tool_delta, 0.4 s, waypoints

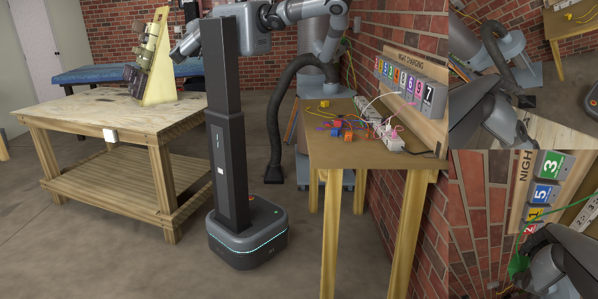R 618 190 1829, 35 -32 88, 79 61 -9, 25, tips 16 27 123, 25 69 124, 6 69 124, -14 43 56. L -136 276 2243, -14 98 -16, -93 -18 -32, 71, tips 17 13 122, 29 -104 124, 6 -44 75, -13 -40 67. Base. Camera 1438, -3 39 92, 100 8 0

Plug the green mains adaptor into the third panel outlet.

R473582465485451469486t504532488i499483495m500484494r500500500 L500500500t500500500i500498500m500500500r500500500
